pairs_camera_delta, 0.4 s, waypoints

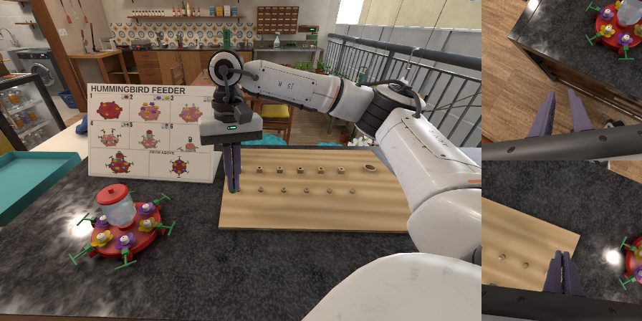R -18 57 505, 3 88 48, -98 11 -16, 4. L -341 237 226, -22 58 79, 84 -31 45, 26. Base. Head -40 34. Camera 436, 0 -83 -56

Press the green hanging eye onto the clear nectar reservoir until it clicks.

R: position x=-139 y=-43 z=-65 rotation rx=+0.3 ry=+7.5 rz=+5.7 grip=-3 | L: position x=+0 y=-1 z=+0 rotation rx=+0.1 ry=+0.0 rz=+0.0 | head pan=+0.1 tilt=+0.0
